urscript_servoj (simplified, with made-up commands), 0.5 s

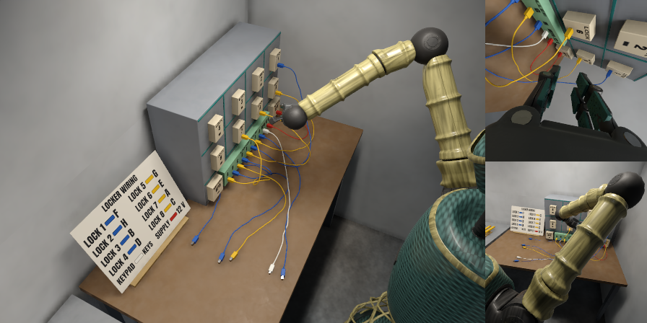R joints 145 30 31 112 -105 -84 32, 775 -356 298, 43 -72 -54, 30 -46 84, 32. Torso joints 547. Base. Camera 295 818 1265, 36 -61 -71, -86 -51 0
servoj([2.5363, 0.5321, 0.5444, 1.9585, -1.8269, -1.4614, 0.5648])
rq_move(182)
set_torso([0.547])
set_base([0.000, 0.000, 0.0000])

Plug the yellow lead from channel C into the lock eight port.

servoj([2.4662, 0.5550, 0.7094, 1.9484, -1.6307, -1.3096, 0.3855])
set_base([0.000, 0.000, 0.0002])
